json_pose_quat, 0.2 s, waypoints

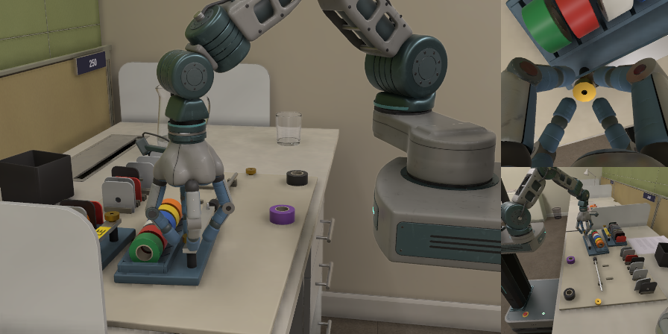R 465 154 87, 0 0 -100, -91 -42 0, 36, tips 0 -27 157, 27 0 157, 0 27 157, -27 0 158. Base. Camera 138 1038 480, 24 -93 -29, -97 -24 -1
{"arm": {"position": [0.465, 0.154, 0.087], "rotation": [0.001, -0.843, 0.537, -0.001], "gripper": 0.036, "thumb": [0.000, -0.027, 0.157], "index": [0.027, 0.000, 0.157], "middle": [0.000, 0.027, 0.157], "ring": [-0.027, 0.000, 0.158]}, "base": [0.000, 0.000, 0.000]}

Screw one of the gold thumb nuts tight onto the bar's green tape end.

{"arm": {"rotation": [0.001, -0.843, 0.538, -0.001], "gripper": 0.028, "thumb": [0.000, -0.024, 0.157], "index": [0.022, 0.000, 0.157], "middle": [0.000, 0.023, 0.157], "ring": [-0.022, 0.000, 0.157]}}
